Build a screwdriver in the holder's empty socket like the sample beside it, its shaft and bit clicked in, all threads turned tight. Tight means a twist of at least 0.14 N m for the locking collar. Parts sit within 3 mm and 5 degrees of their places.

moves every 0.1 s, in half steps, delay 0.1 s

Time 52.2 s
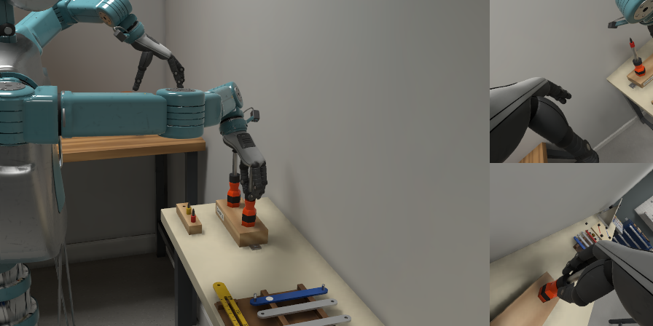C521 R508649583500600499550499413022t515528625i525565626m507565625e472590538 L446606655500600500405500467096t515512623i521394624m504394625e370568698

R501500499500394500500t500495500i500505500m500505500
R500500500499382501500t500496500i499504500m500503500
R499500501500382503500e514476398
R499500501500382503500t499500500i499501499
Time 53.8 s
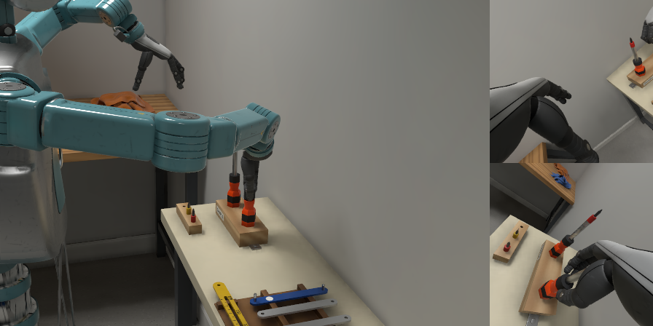C521 R507649584500600499497501600031t515524625i524570625m507570625e475592499 L446606655500600500405500467096t515512623i521394624m504394625e370568698

R499502501500406500500
R500500503499416499500
R500500500499428499500
R500498500499456499500
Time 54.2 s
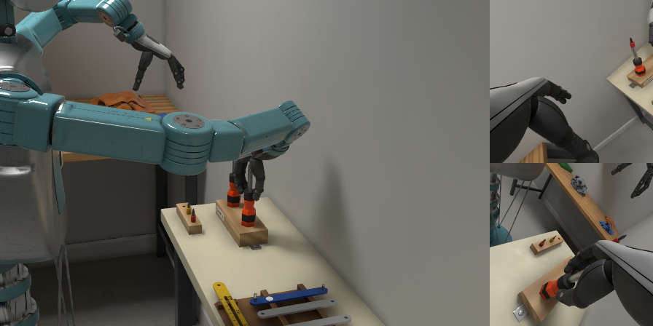C521 R507649584500600500435500576031t515524625i524570625m507570625e475597519 L446606655500600500405500467096t515512623i521394624m504394625e370568698

hold
hold
hold
R501500501499504499500t500504500i500497500m500496500
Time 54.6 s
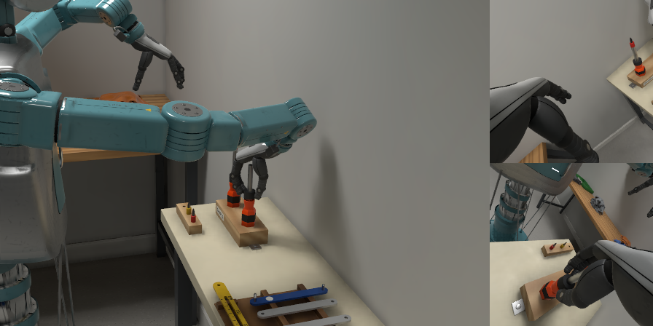C521 R507649583500600500422500562031t515524625i524570625m507570625e474595529 L446606655500600500405500467096t515512623i521394624m504394625e370568698

R500500500500508500500t500506500i500496500m500495500
R501500499500510500500i500496500m500495500
R501500499500516500500t500505500i500496500m500495500
R500500500499542499500t500499500i500496501m500499500
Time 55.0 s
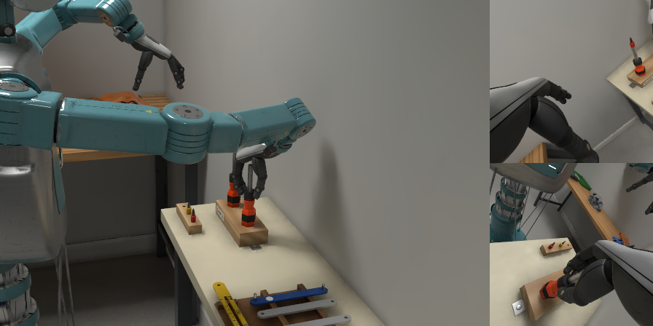C521 R507649584500600500425501566023t515529625i524566625m507566626e474596526 L446606655500600500405500467096t515512623i521394624m504394625e370568698

R500500500500572500500t500502499i499500500m500498499e510506394
R501502499500590500500t501507498i499499499m500496498
R500500500501596499500t501513497i499497499m499494498
R500500500501596499500t501514496i499495498m499492497
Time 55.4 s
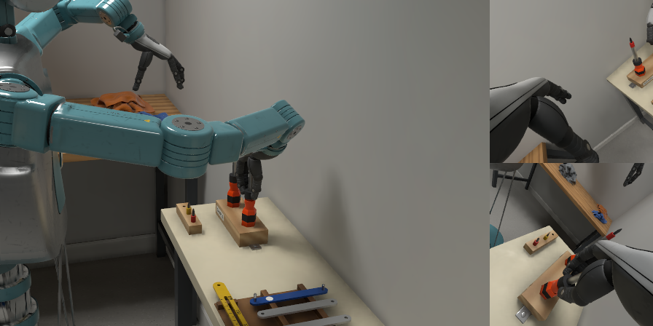C521 R507649584501600498461502592021t515529624i524564625m507565626e476597509 L446606655500600500405500467096t515512623i521394624m504394625e370568698

R500500500503590500500e493474439
R500500500503584500500m500491497
R499500501503580500500
R500500503503582500500i500495499e500494494
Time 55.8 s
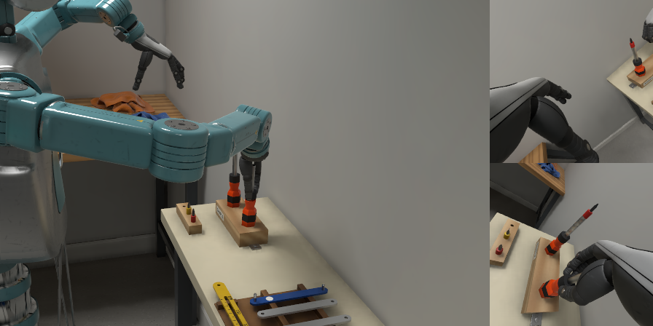C521 R507649583501600498525501597019t515531624i523564625m506565626e475592495 L446606655500600500405500467096t515512623i521394624m504394625e370568698

R503498500501586499500
R503500500500590500500
R503500500500602500500
R503500503501614499500
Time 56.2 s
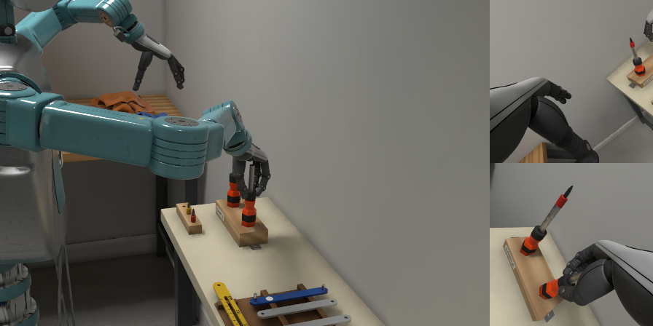C521 R507649584500600499576501565019t515531624i524563625m507565626e475592497 L446606655500600500405500467096t515512623i521394624m504394625e370568698

R503500503501620499500e505510593
R503500500501620499500
R501500499500620497500
R500500500499620499500e484500612
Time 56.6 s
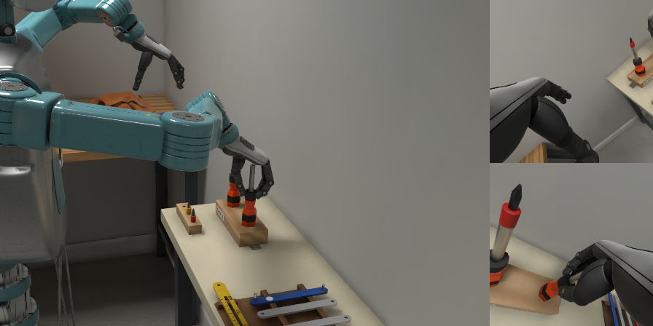C521 R508649584500600500599500486019t515531624i524563625m507565626e476595514 L446606655500600500405500467096t515512623i521394624m504394625e370568698

R499502499499620501500e480468616
R500500500499610499500e473456603
R500498500499568499500
hold
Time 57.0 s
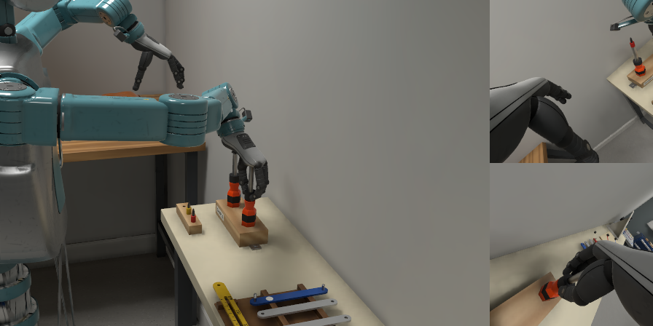C521 R508649584500600499555500417018t515531624i524563625m507565626e472591537 L446606655500600500405500467096t515512623i521394624m504394625e370568698

R500500497
R501500499501500499500
hold
hold
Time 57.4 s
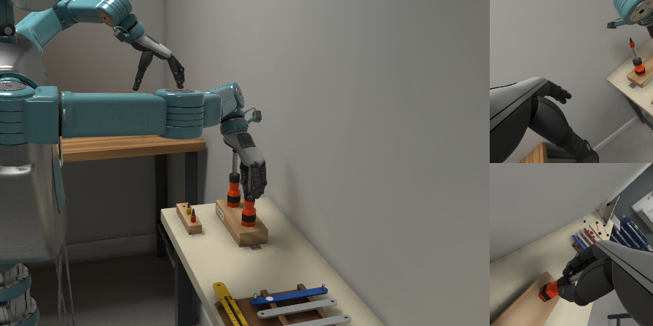C521 R508649584500600499546499411018t515531624i524563625m507565626e471590540 L446606655500600500405500467096t515512623i521394624m504394625e370568698

Rt501512497i499497499
R500500500500496500500t501506499i500498500m500496499
R500500500500492500500t500499500i501500500m500501500
R501500499500490500500i500501500
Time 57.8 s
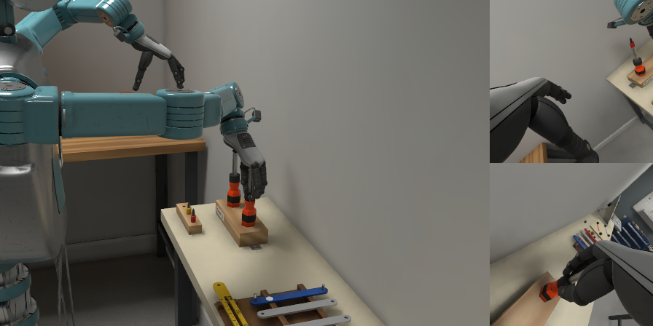C521 R508649584500600500548500412019t515530624i524563625m507565626e471590539 L446606655500600500405500467096t515512623i521394624m504394625e370568698

R501500499500484500500t500499500i500502500m500502500e507488487
R500500500500446500500t500498500i499503500m500502500
R500500500499406501500t500497500i500504500m500503500
R500498500499384501500t500496500m500503500e523472404
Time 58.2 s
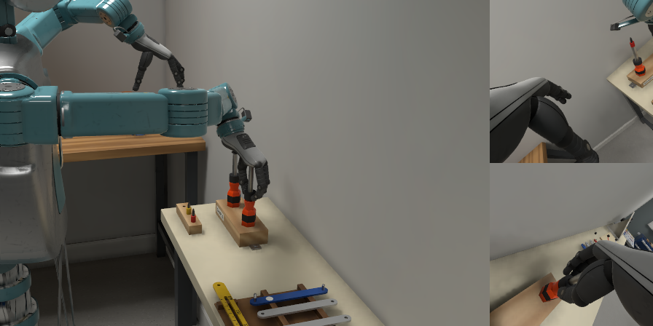C521 R508649584500600500571499429024t515528624i524566625m507568626e473588534 L446606656500600500405500467096t515512623i521394624m504394625e370568698

R499500499499382501500t500498500
R497500500501382501500m500502500e510478394
R499500501501382501500
R500500500500382503500
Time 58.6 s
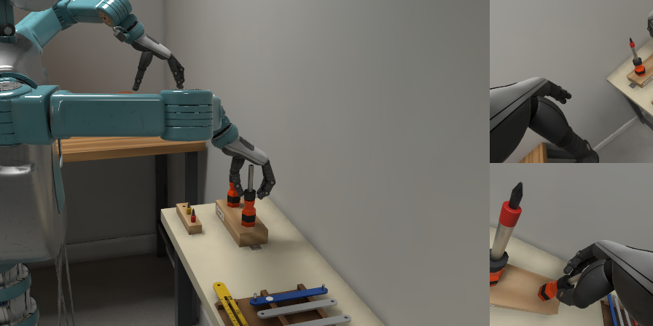C521 R507649584500600499600500508030t515525624i524568625m507571626e477583514 L446606655500600500405500467096t515512623i521394624m504394625e370568698

R500500500500386503500t500499500m500500499e493488428
R500498500501402501500i500501500m500499499e493480453
R503498500503420500500
R503498500501428501500
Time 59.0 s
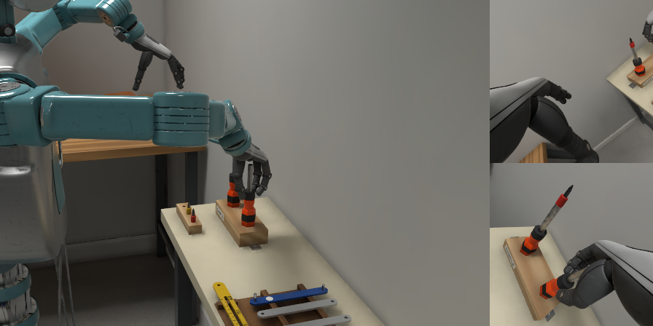C521 R507649584500600498566501575030t515524624i524569625m507571625e475580498 L446606655500600500405500467096t515512623i521394624m504394625e370568698

R503500500501430501500
R501498501500432500500
R501500501500432500500e503552511
R500500503500428500500e501572521
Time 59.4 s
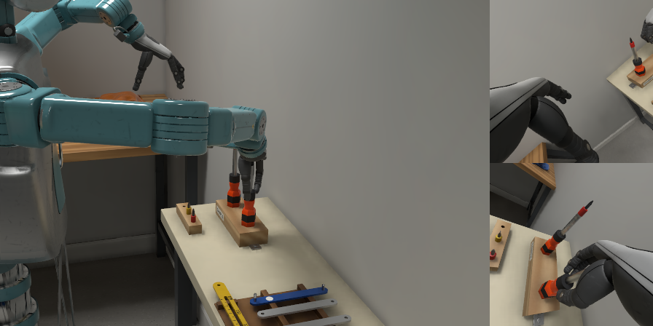C521 R507649584500600499522501597031t515524624i524569625m507570625e475583496 L446606655500600500405500467096t515512623i521394624m504394625e370568698

R500502500500414500500e500576545
R500502497500400500500
R499502499500402500500
R499500501500412500500
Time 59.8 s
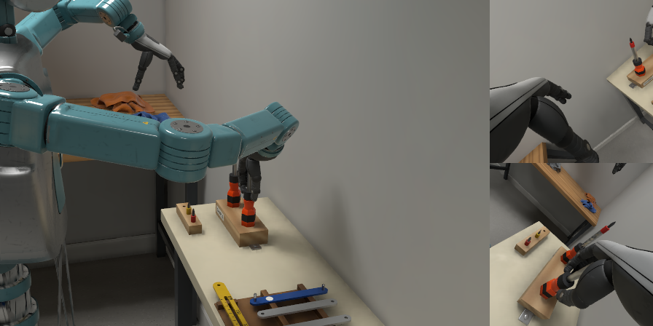C521 R508649583500600500460500592031t515524624i524569625m507570625e476596506 L446606655500600500405500467096t515512623i521394624m504394625e370568698

R500500500499420499500
R500498500499444499500
hold
R501498499497494497500
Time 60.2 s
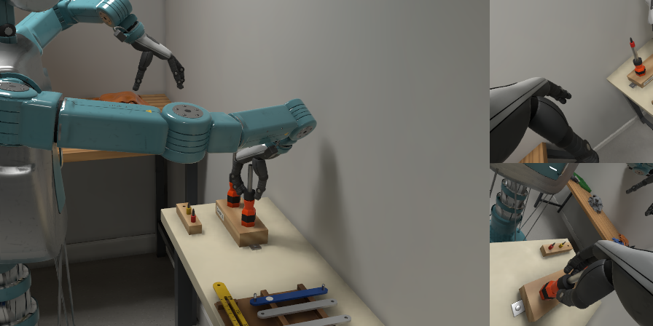C521 R507649584500600500422499563031t515524624i524569625m507570625e474596527 L446606655500600500405500467096t515512623i521394624m504394625e370568698

hold
Rt500501500m499499500
R500500503500504500500t500505500i500496500m499495500
R501500501500508500500
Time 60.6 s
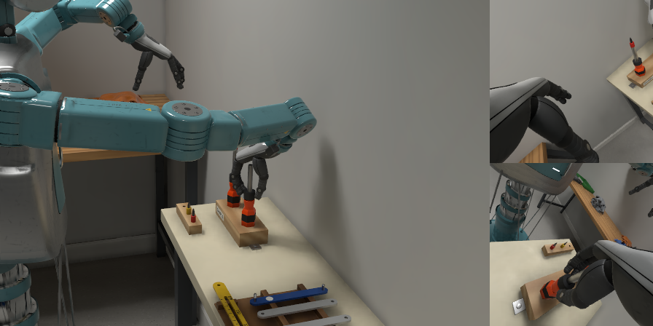C521 R507649584500600499422501562030t515525624i524569625m506570625e474595529 L446606655500600500405500467096t515512623i521394624m504394625e370568698

R501500499500510500500t500505500i500496500m500495500
R501500499500510500500t500504500i499496500m500495500
R500500500500532500500t500500499i499500500m501500500
R501500501500566500500t501505499i499498500m500498499
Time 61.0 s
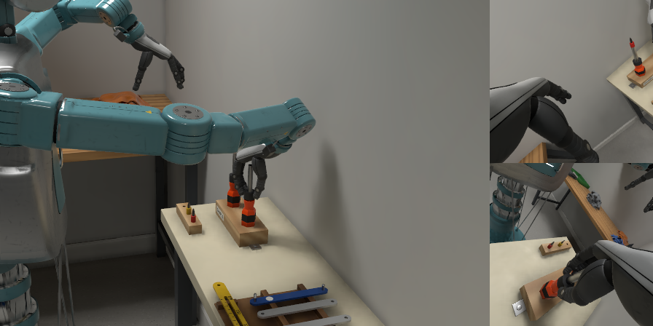C521 R507649584500600499427501569021t515528625i524565625m506565626e474596526 L446606655500600500405500467096t515512623i521394624m504394625e370568698

R501502499500586500500t501511497i499497499m500496498e506504387
R500500497501594499500t501513496i499494498m499494497
R500500500501596499500t501512497
R500500500503592500500i499493498m500493498
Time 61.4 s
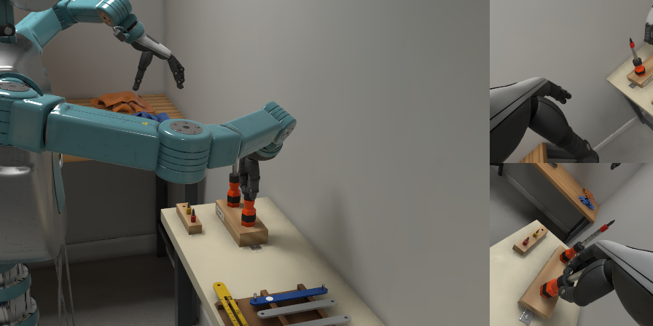C521 R507649583501600498481502598019t515530624i523565625m506565625e476596505 L446606655500600500405500467096t515512623i521394624m504394625e370568698

R500500500503586500500t502512497m500494498
R500500500501582499500
R501500501500582500500
R503500500501584501500
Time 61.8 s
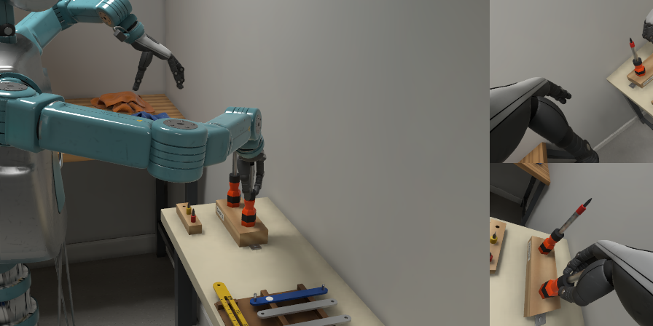C521 R507649584501600499541501591019t515530624i524564625m506564625e474592494 L446606655500600500405500467096t515512623i521394624m504394625e370568698

R503500500501586499500
R503500500501598499500
R503500500501612499500
R501500501501618499500e507512586
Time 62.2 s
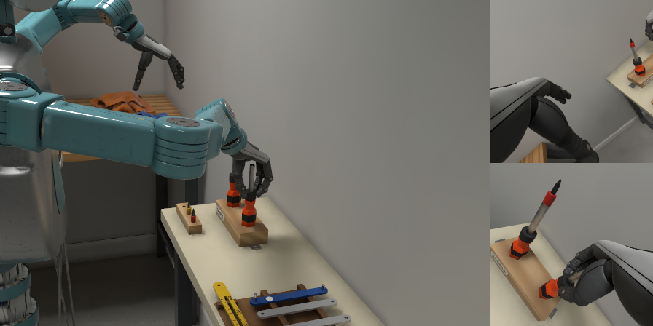C521 R507649583500600499589501546019t515530624i524564625m506564625e475592498 L446606655500600500405500467096t515512623i521394624m504394625e370568698

R503500500501620499500
R503500500499622499500
R500500500499622499500e486506613
R497502500499620499500e481476615
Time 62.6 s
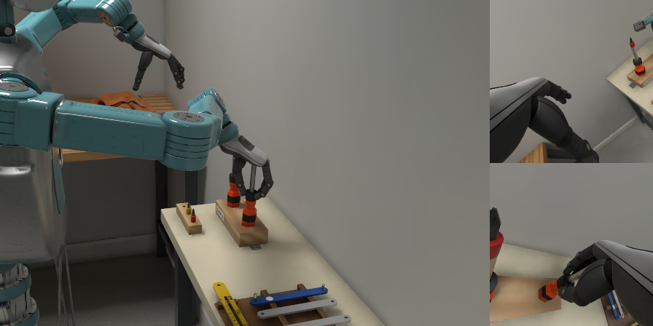C521 R508649584500600500592500461019t514530624i523564625m506564625e476596518 L446606655500600500405500467096t515512623i521394624m504394625e370568698

R499502499499616499500e476456609
R501500499499582499500e477466573
R501498499
R501498499500506500500t502511497i500496499
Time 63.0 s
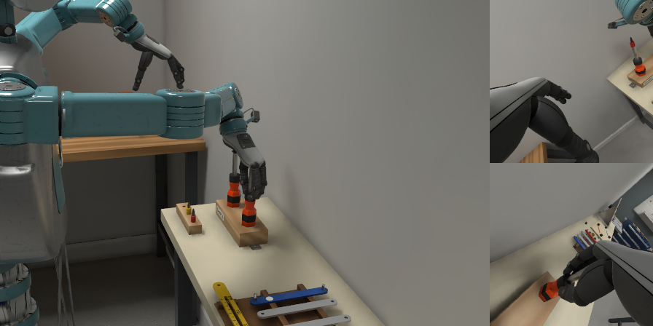C521 R508649584500600499547499412019t514530624i523564625m506564625e471590539 L446606656500600500405500467096t515512623i521394624m504394625e370568698

Rt502508498i500497499m500496498
R500500500
Rt502507499m500496499
R500500500500498500500t501503500i500499500m500498500
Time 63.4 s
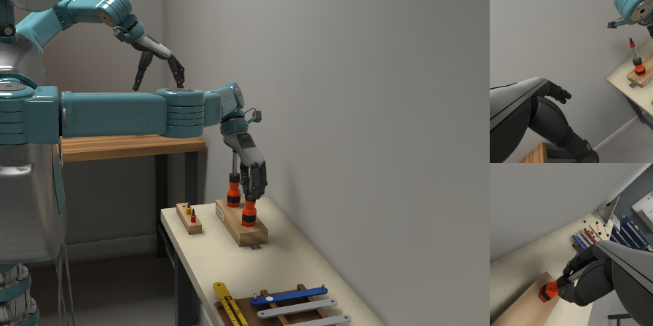C521 R508649583500600499546499411020t515530624i524564625m506565625e471590539 L446606655500600500405500467096t515512623i521394624m504394625e370568698

R500500500500494500500t499500500i499500500m499500500
R500500500500490500500t500499500i500501500m500501500
R501500499500488500500t500498500i500502500m500502500
R500500500500454500500t500498500i500502500m500503500
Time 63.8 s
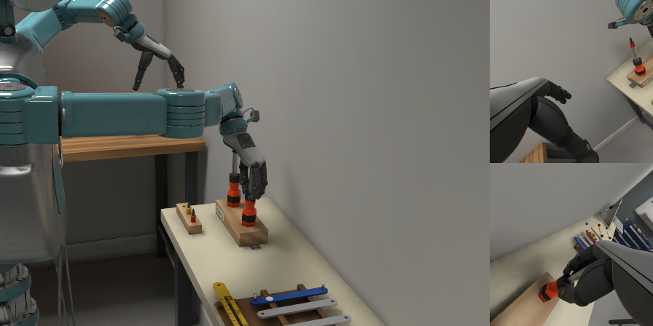C521 R508649583500600499551499414023t514528625i524566625m506566625e472590538 L446606655500600500405500467096t515512623i521394624m504394625e370568698

R501500501500412500500t500497500i500503500m500503500e524476428
R500500500500388500500
R500500500499382501500
R500500500500380503500e511478395
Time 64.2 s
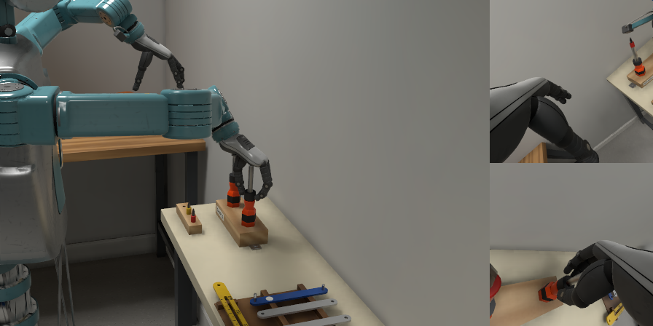C521 R508649584501600499592499461029t514525625i524569625m506569626e475586525 L446606655500600500405500467096t515512623i521394624m504394625e370568698

R499500501500380503500
R497500500501384501500e496488402
R500500500501386501500
R500500500501398501500t501499500i500501500e492482443
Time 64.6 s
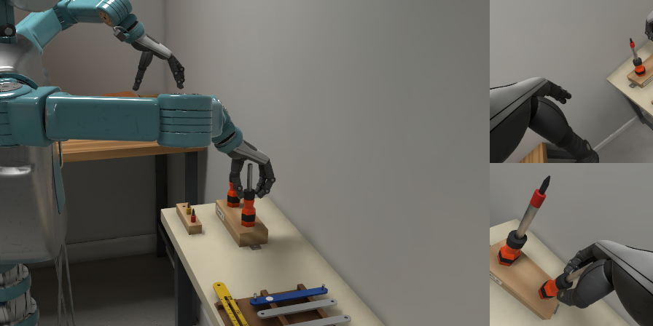C521 R507649584500600498589500545029t514525625i524569625m506569626e476583504 L446606655500600500405500467096t515512623i521394624m504394625e370568698

R503500500501416501500
R503498500501428501500
R503498500501432501500m500501500
R501500501500432500500
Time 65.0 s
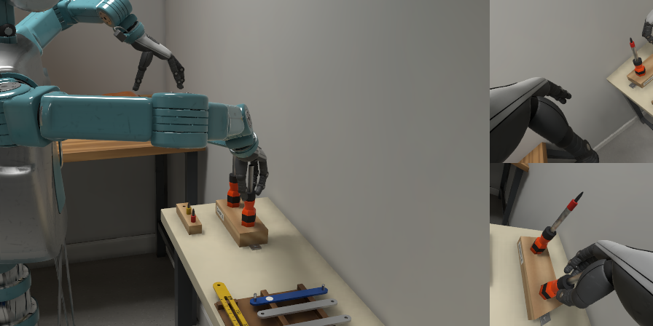C521 R507649584500600499548501588030t515524625i524570625m506569626e475580496 L446606655500600500405500467096t515512623i521394624m504394625e370568698

R501500501500430500500e501548507
R499500501500428500500e501568518
R500500500500418500500e501580544
R500502497499402501500
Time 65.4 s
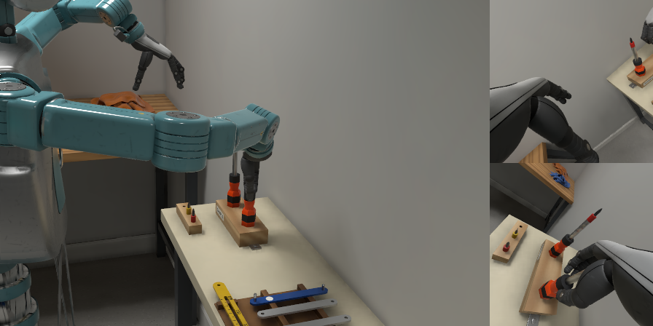C521 R508649584500600499498501600031t515524625i524570625m506570626e475590498 L446606655500600500405500467096t515512623i521394624m504394625e370568698

R499504499499400501500
R499500501500410500500
R500498500499420499500
R500498500499440499500
